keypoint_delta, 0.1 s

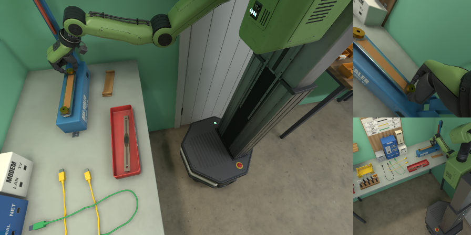R -415 495 539, -7 98 19, -94 0 -33, 11, tips 11 28 124, 15 64 125, 6 45 62, -10 43 56. Base. Camera 1419, 3 84 55, 100 -4 0

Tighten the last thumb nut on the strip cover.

R500500501504499502496499499t500497500i500503500m500500500r500500500 B500500500
